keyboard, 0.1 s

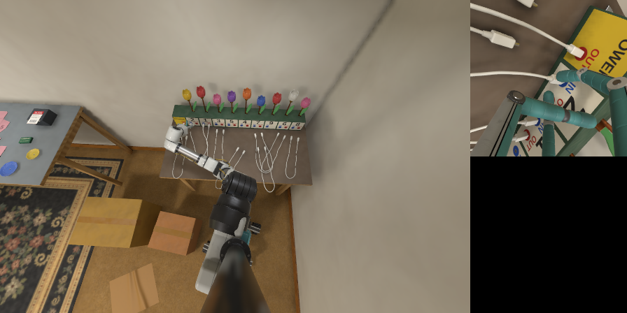R -346 1082 710, 3 77 64, 4 -64 77, 47, tips 0 54 154, 16 9 200, -16 9 199. Base. Head -72 66. Camera 1991, 0 92 40, 100 0 0

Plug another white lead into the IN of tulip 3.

> a6 r1 s17 x1
